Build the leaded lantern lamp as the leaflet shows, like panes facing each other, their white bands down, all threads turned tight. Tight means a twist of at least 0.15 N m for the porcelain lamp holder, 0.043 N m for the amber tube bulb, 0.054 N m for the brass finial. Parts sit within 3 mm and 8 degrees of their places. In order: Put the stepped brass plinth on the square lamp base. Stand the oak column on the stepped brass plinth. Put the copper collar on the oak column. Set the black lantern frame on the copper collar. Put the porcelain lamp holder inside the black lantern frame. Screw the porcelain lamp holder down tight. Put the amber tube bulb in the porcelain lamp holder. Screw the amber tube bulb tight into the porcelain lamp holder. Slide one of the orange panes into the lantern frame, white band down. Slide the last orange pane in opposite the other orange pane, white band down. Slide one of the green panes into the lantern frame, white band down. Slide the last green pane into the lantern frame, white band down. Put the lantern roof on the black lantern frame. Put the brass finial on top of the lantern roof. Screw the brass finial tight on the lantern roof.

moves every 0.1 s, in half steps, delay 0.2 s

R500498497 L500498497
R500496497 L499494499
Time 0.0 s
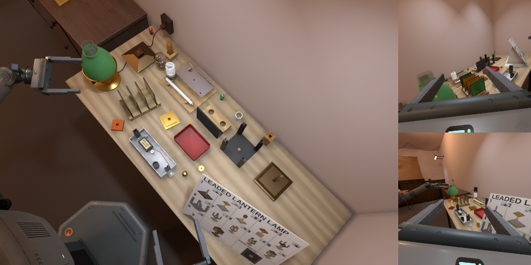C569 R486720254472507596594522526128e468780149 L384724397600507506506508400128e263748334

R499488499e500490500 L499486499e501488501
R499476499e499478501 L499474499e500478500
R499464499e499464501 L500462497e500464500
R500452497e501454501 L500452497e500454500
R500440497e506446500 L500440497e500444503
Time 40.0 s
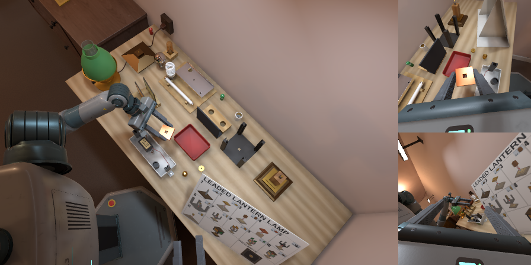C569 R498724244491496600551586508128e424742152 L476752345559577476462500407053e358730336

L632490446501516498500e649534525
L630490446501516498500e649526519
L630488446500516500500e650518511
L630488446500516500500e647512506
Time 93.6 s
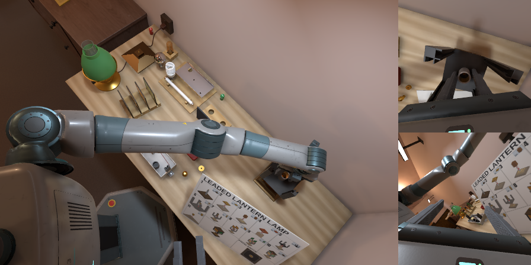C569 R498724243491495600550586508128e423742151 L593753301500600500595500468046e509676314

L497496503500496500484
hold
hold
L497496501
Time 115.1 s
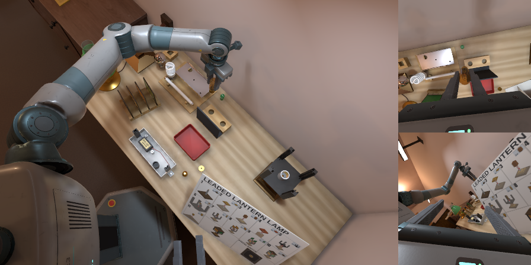C569 R498724244491496600550586508128e423742152 L522732391500600500566500425031e436675401

L580488384500464500500e598498455
L579486386500464500500e601488452
L579486386500464500500e599480449
L577486386501464498500e597482444
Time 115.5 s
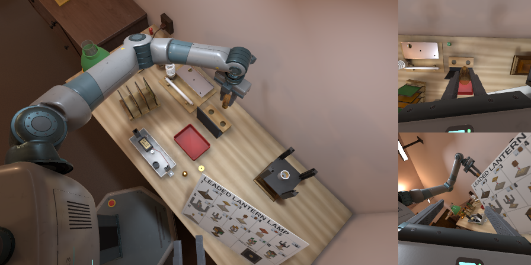C569 R498724244491496600550586508128e423742152 L536730372500600500581500441031e453678393

L578486384501464498500e598488434
L579488386499464497500e596494425
L579488386498464499500e597482423
L581488387500464500500e595478416
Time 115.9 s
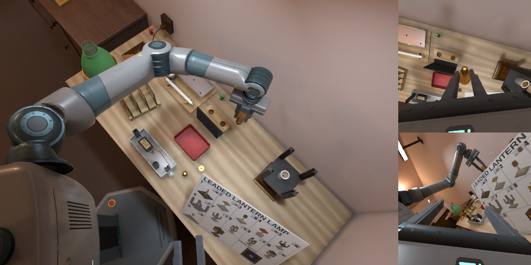C569 R498724244491496600550586508128e423742152 L549728352500600500591500459031e469675384

L583488387501464498500
L585490388501464498500
L586492392501464498500
L587498395501464498500
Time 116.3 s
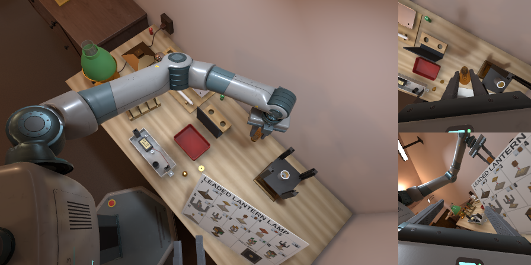C569 R498724244491496600550586508128e423742152 L564727334499600500598501480031e485673370

L589502396501462498500
L590510398501462498500
L588514404501462498500
L575516419501468498500
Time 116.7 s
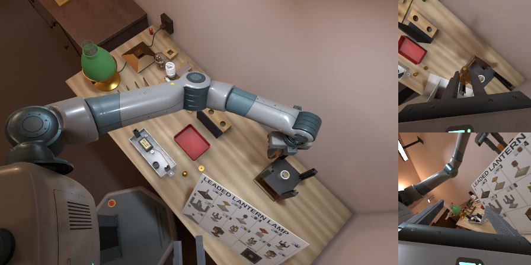C569 R498724244491495600550586508128e423742152 L579727316499600500600501501031e499670351

L557514436501474498500
L533508462
hold
hold
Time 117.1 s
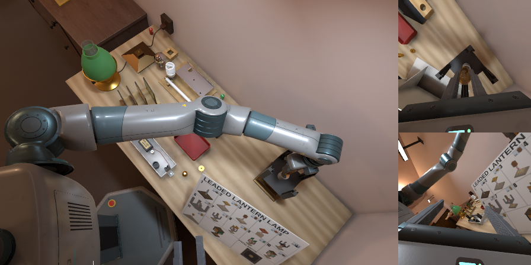C569 R498724243491495600550586508128e423742152 L592730302499600500598501520031e509665328

hold
hold
hold
hold
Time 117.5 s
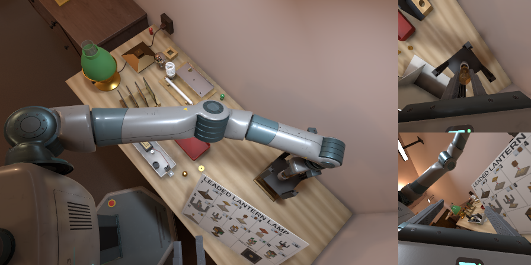C569 R498724244491495600550586508128e423742151 L593730301500600500598500521031e511664324

hold
L494498505
hold
L494498505
L495498503
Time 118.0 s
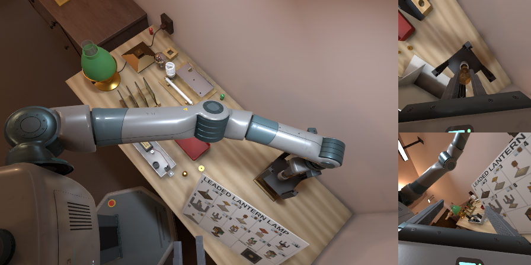C569 R498724243491495600550586508128e423742151 L593730301500600500598500521031e511664324

hold
hold
L496506501
L495514503
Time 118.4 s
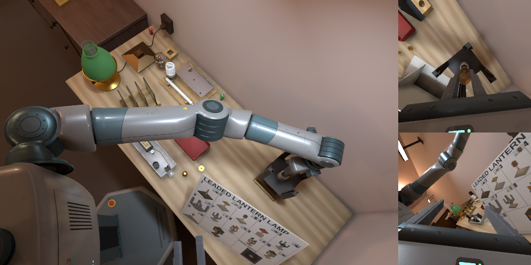C569 R498724243491495600550586508128e423742151 L593731301500600500598500521031e510664325

L495520503
L496520501
L496518501
L496518501
